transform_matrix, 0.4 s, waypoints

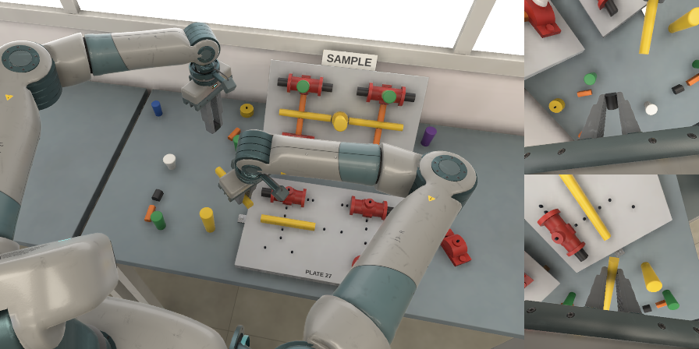R 519 -54 99, 18 19 -96, -75 66 -1, 17. L 697 59 144, -1 1 -100, -89 45 1, 22. Base. Camera 14 -218 964, 55 12 -83, 18 -98 -2
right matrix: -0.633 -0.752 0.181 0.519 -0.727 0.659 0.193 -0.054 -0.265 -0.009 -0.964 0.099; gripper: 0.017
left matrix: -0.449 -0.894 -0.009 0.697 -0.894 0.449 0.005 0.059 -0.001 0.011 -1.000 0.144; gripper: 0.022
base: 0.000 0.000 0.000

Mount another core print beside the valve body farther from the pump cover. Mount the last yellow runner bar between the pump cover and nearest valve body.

right matrix: -0.362 -0.927 0.102 0.501 -0.896 0.376 0.238 -0.219 -0.259 -0.005 -0.966 0.099; gripper: 0.000
left matrix: -0.231 -0.973 -0.007 0.643 -0.973 0.231 0.000 -0.094 0.001 0.007 -1.000 0.144; gripper: 0.000
